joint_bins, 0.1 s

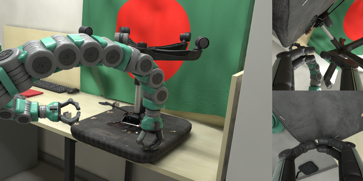R joints 18 20 11 12 -11 24 4, 650 -589 66, -1 1 -100, 79 -61 -1, 1, tips 0 -11 129, 12 8 130, -12 5 130. L joints -9 17 -30 29 6 -30 -100, 680 -235 152, 58 -82 1, 58 42 70, 11, tips 0 15 130, 12 -13 131, -12 -14 131. Camera -407 -931 591, 90 36 -25, 38 -92 7

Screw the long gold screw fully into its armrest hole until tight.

125 128 130 128 126 128 171 0 128 128 128 128 128 128 128 128 128 128 128 128 128 128 128 128 22 128 128 128 128 128 128 128 128 128
